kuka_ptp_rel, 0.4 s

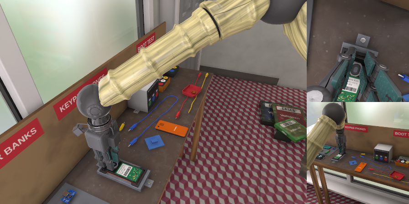R joints 132 11 38 89 -40 -60 37, 797 -11 820, 0 0 -100, 12 -99 0, 19. Torso joints 397. Camera 458 254 1343, 43 -68 -59, -85 -52 -2

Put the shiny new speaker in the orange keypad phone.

PTP_REL {A1 0.02, A2 -0.06, A3 0.01, A4 0.01, A5 0.05, A6 0.05, A7 0.06}
GRIP(34.2)
